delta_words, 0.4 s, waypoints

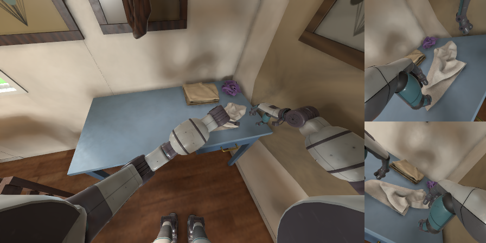R 465 599 492, -5 98 19, -20 -20 96, 49, tips 21 23 153, 30 93 155, 5 93 154. L 217 649 496, 1 100 7, -21 7 -98, 31, tips 22 -33 153, 30 -84 155, 6 -85 154. Base. Head 0 52. Camera 1542, 0 79 61, 100 0 0

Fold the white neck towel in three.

R up 1 tipaway 0 open 1t500500500i500500500m500500500 L right 37 down 35 away 8 tipnear 3 ccw 2 close 12t500494500i500507500m500507500 B500500500 E501500
